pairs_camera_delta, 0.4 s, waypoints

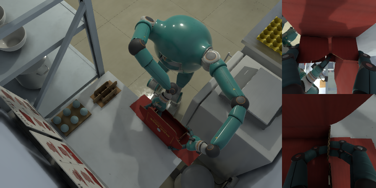R 44 141 1446, -55 73 41, -69 -67 26, 0, tips 0 -9 130, 12 8 131, -12 6 130. L 214 250 1378, -60 -13 79, -67 62 -40, 126, tips 0 80 142, 12 -75 145, -12 -79 143. Base. Camera 1376, 4 -45 -89

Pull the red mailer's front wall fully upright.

R: position x=+7 y=+0 z=-1 rotation rx=-0.1 ry=+0.7 rz=-1.3 thumb thumb_x=+0 thumb_y=+10 thumb_z=-7 index index_x=+0 index_y=-12 index_z=-6 middle middle_x=+0 middle_y=-15 middle_z=-13 | L: position x=-3 y=+0 z=+3 rotation rx=-0.2 ry=+0.0 rz=+0.2 grip=-2 thumb thumb_x=+0 thumb_y=-23 thumb_z=+8 index index_x=+0 index_y=+19 index_z=+6 middle middle_x=+0 middle_y=+22 middle_z=+8 | base forward=+0 left=+0 turn_left=+0.0
